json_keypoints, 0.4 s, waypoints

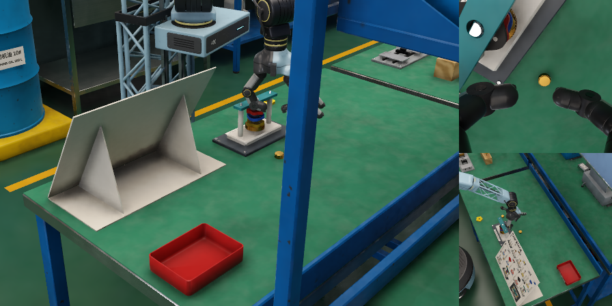R 588 -459 969, 3 0 -100, 94 33 3, 37, tips 0 -31 158, 30 124 157, 0 29 160, -30 121 160. Base. Camera 1174 -1846 1640, -41 78 -47, 88 47 2
{"arm": {"points": [584.3, -459.5, 1088.6, 561.9, -468.9, 967.8, 615.1, -450.1, 969.6], "thumb": [0.0, -30.8, 157.7], "index": [30.3, 124.5, 157.0], "middle": [0.0, 29.0, 159.7], "ring": [-30.3, 121.4, 159.9]}, "base": [0.0, 0.0, 0.000]}

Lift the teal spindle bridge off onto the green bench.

{"arm": {"points": [513.1, -417.2, 1118.6, 488.6, -411.8, 997.8, 545.0, -424.9, 999.6], "thumb": [0.0, -30.6, 157.7], "index": [30.3, 124.7, 156.8], "middle": [0.0, 28.8, 159.2], "ring": [-30.3, 126.6, 155.9]}, "base": [0.0, -0.1, 0.000]}
